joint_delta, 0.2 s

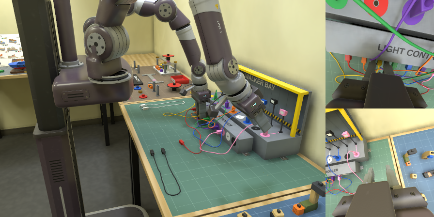R joints 39 21 41 98 -63 -26 29, 465 -403 200, 63 0 -78, -1 -100 -1, 36. L joints -21 51 35 70 -6 19 26, 481 34 44, 10 0 -100, 0 -100 0, 24. Torso joints 782. Base. Camera -3 -980 531, 26 89 -38, 96 -28 -1

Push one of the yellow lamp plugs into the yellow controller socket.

R405476498527624638584500 L497486506511491495511504 B500500500
